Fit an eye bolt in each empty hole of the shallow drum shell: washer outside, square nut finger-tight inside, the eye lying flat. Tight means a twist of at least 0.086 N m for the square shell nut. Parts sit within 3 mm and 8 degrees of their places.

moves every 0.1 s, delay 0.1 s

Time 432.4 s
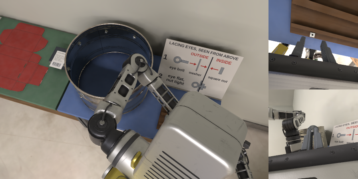C566 R588720308441450563573500568006e612714210 L549762309500600500597500475042e500678354

hold
L500500500
L500502500500500500483
L499510500
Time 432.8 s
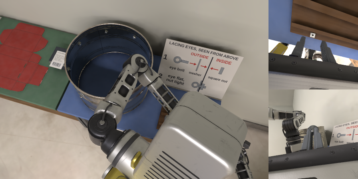C566 R588720308441450563573500568006e612714210 L549762309500600500597500476040e500678353

L499518499
L499522499500499500500
L499521499
L499515499
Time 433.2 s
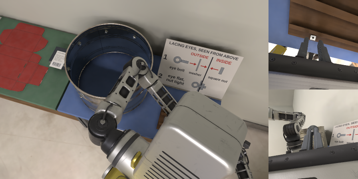C566 R588720308441450563573500568006e612714210 L548769309499600500597501477025e501682352

L499509499
hold
hold
hold
